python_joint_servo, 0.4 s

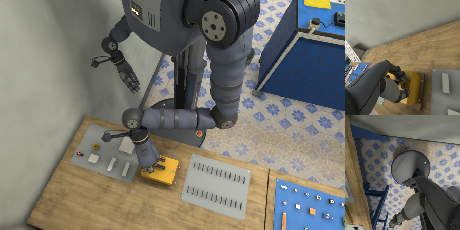R joints -45 9 0 122 39 -75 95, 174 -112 71, 9 92 -37, -8 -36 -93, 96, tips 15 -12 123, 21 106 124, 4 106 125, -13 107 122, -28 104 102. L joints 3 21 -39 111 -19 -109 98, 389 211 104, 0 0 -100, -43 -90 0, 21, tips 15 -26 124, 24 -62 125, 6 -61 126, -10 -40 66, -22 -40 59. Torso joints 875. Base. Camera 424 392 847, -31 -30 -90, -68 73 -1
right.servo_j([-0.783, 0.164, -0.007, 2.129, 0.678, -1.303, 1.652])
right.gripper.move(0.096)
right.move_thumb(0.015, -0.012, 0.123)
right.move_index(0.021, 0.106, 0.124)
right.move_middle(0.004, 0.106, 0.125)
right.move_ring(-0.013, 0.107, 0.122)
right.move_little(-0.028, 0.104, 0.102)
left.servo_j([0.055, 0.361, -0.678, 1.945, -0.329, -1.901, 1.716])
left.gripper.move(0.021)
left.move_thumb(0.015, -0.026, 0.124)
left.move_index(0.024, -0.062, 0.125)
left.move_middle(0.006, -0.061, 0.126)
left.move_ring(-0.010, -0.040, 0.066)
left.move_little(-0.022, -0.040, 0.059)
torso.move(0.875)
base.move(0.000, 0.000, 0.000)

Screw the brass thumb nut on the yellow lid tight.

right.servo_j([-0.784, 0.163, -0.008, 2.131, 0.675, -1.302, 1.653])
left.servo_j([0.037, 0.445, -0.714, 2.000, -0.290, -1.792, 1.621])
left.gripper.move(0.004)
left.move_thumb(0.016, -0.030, 0.123)
left.move_index(0.024, -0.059, 0.124)
left.move_middle(0.006, -0.057, 0.125)
left.move_ring(-0.010, -0.040, 0.065)
left.move_little(-0.021, -0.040, 0.059)
